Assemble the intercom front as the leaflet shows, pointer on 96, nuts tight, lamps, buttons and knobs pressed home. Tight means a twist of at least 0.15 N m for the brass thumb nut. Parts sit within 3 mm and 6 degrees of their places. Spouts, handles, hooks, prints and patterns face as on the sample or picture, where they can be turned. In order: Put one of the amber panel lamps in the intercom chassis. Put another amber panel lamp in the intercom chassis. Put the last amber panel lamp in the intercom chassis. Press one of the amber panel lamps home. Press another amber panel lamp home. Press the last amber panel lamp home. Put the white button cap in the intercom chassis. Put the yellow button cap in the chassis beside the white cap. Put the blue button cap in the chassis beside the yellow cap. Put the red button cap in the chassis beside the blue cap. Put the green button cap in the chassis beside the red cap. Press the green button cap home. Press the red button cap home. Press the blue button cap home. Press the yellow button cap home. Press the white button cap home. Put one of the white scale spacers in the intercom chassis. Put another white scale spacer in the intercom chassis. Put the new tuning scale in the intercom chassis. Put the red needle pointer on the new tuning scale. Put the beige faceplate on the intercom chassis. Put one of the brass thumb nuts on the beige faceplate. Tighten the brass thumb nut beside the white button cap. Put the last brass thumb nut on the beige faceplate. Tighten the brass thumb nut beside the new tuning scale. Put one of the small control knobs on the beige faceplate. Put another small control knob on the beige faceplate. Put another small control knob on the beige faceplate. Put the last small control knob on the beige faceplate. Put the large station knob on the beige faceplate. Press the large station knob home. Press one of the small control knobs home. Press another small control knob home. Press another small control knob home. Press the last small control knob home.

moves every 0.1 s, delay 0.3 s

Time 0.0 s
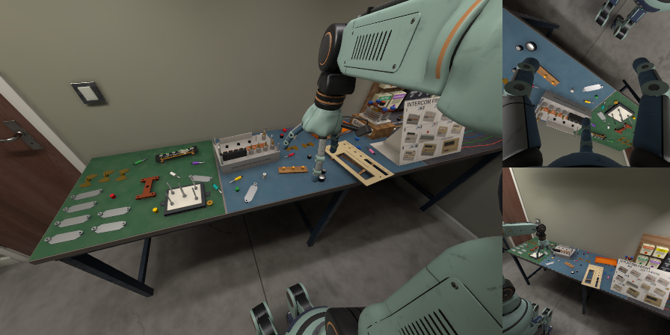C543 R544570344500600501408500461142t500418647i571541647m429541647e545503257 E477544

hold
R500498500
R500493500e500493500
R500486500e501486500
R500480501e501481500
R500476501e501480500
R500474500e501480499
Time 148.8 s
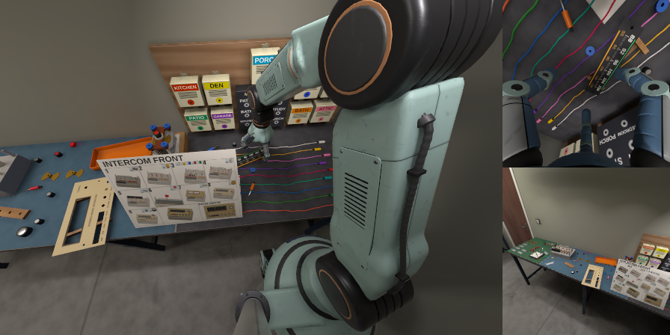C559 R509638359501600500465501594094t500445647i547527646m452528647e534517301 E495560

R490518508501498500500
R496510503
R499504501
hold
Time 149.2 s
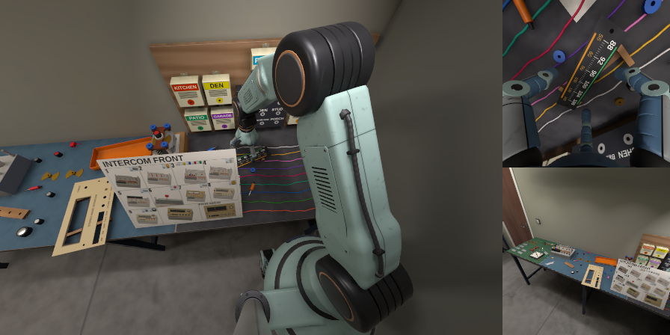C559 R497653369500600499458501591094t500445647i547527646m452528647e525531313 E495560

hold
hold
hold
hold
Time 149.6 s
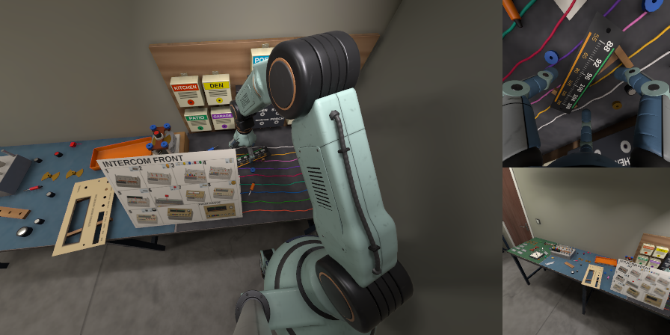C559 R496656370500600500457500590094t500445647i547527646m452528647e524533314 E495560

hold
R500504501
R500510501
R501516501500500501500
R501520501
R500519500
R500515500
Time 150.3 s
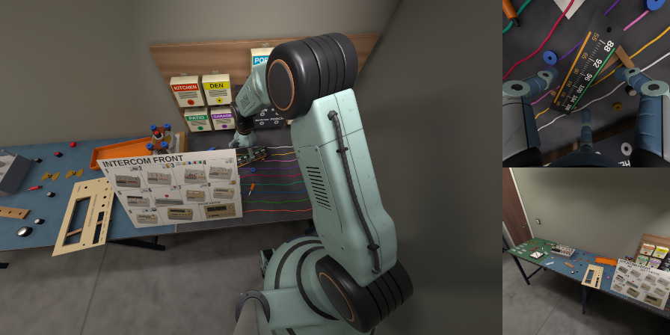C559 R496658370500600500457500590094t500445647i547527646m452528647e523534315 E495560

R500509500
R500505500
R500503500
hold
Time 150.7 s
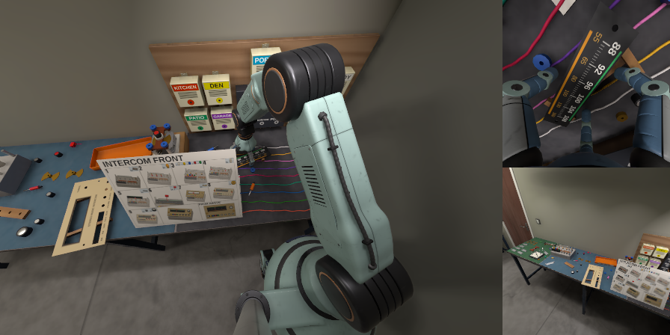C559 R496666370500600500457500590094t500445647i547527646m452528647e522538319 E495560

hold
hold
Rt500511500i489494500m510494500
hold
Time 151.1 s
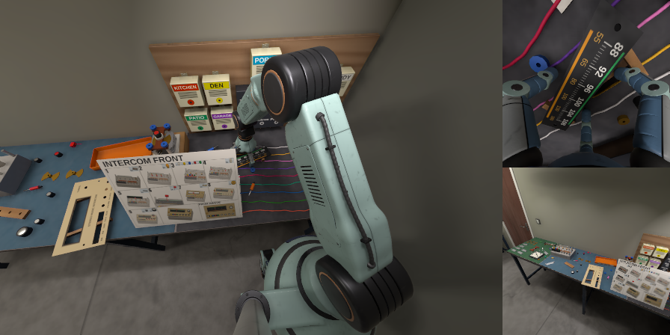C559 R496667370500600500457500590094t500445647i547527646m452528647e522539319 E495560

Rt500510499m509495499
hold
Rt500503499i497498499m503498499
Ri496497500
R500499500
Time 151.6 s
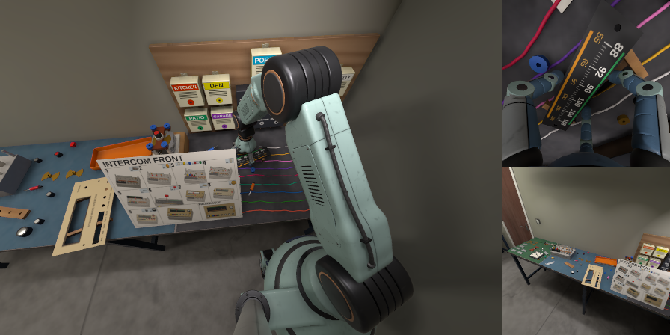C559 R496667370500600500457500590075t500454647i539523647m461523647e522539319 E495560

R500497500i498497500
R500493500m501498500
R499487500501500500500
R496477501502502500500
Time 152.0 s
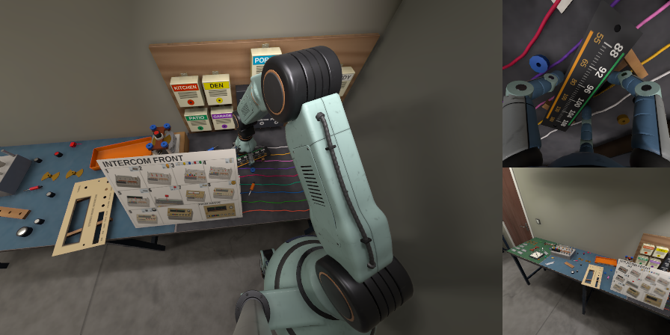C559 R496667370500600500457500590073t500454646i537522647m462523646e522539319 E495560

R493465502502504501500
R489454502503506502500
R484445504505507502500
R481440505507509502500
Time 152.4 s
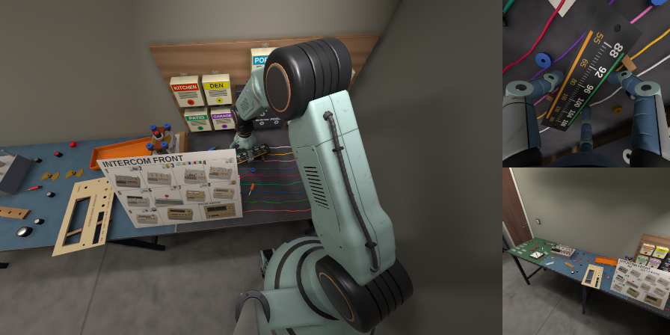C559 R495659370499600502459498591073t500454646i537522647m462522646e523535316 E495560

R479437505507510502500
R481441504506509502500
R483448504506508501500
R487460504505507501500
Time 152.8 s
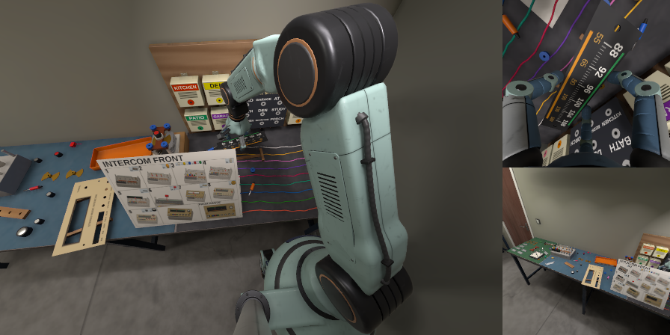C559 R487634372497599511471488595073t500454646i537522647m462522646e525523306 E495560

R491474503503505501500
R495486501
Rt500504500i499497499m500497500
hold
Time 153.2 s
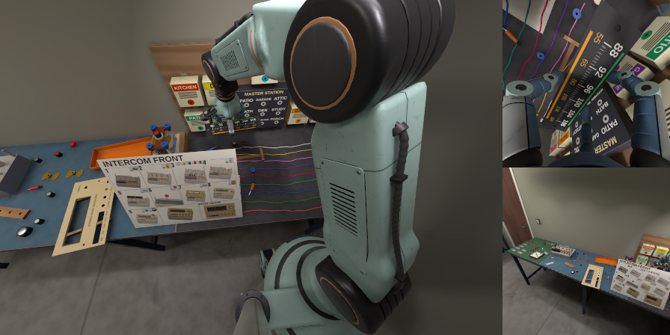C559 R481613374496598520483480596073t500454646i537522647m462522646e526516297 E495560

Rt500503500i497498500m503498500
hold
hold
hold
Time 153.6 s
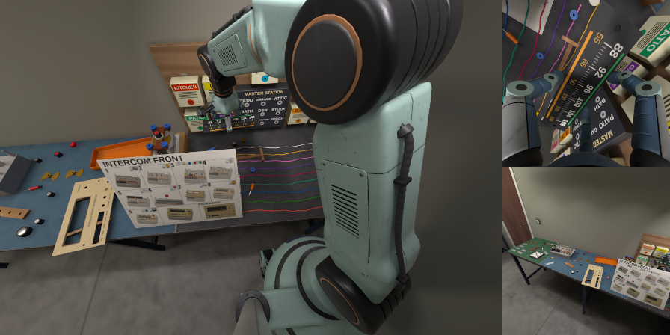C559 R480611374496598520484479596073t500454647i537522646m461522646e526515295 E495560

B500502500
B499506500
B497510500
B496515501
Ri499497499m501499499 B495519501
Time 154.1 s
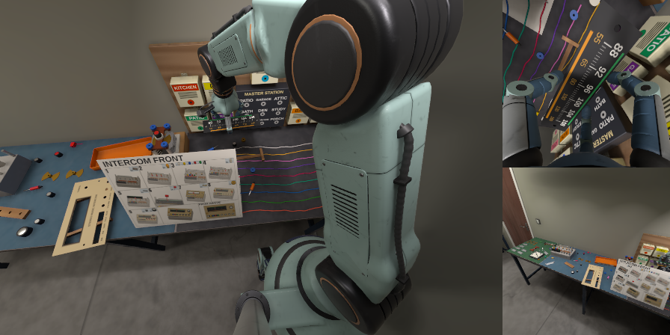C559 R480611374496598520483479596072t500454647i537522647m463522646e526515295 E495560

B494523501
B493526501
R499500500i498499499 B492529501
B492531501
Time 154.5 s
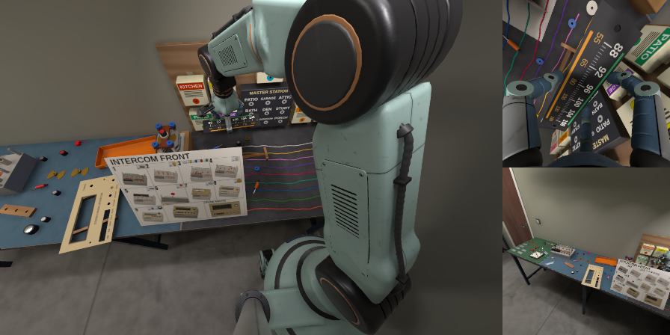C559 R480611374496598520483479596072t500454647i537522647m463522646e526515295 E495560

B491533501
B491535501
B491537501
B490537501
